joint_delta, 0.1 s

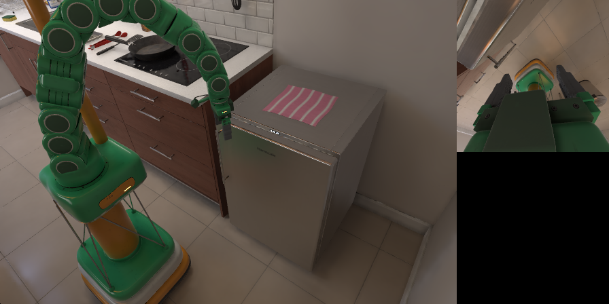R joints -52 9 -2 27 7 15 -8, 371 437 910, 0 1 -100, 85 -53 0, 94. Camera 995 -222 1601, -51 55 -67, 78 62 -9

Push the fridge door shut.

done
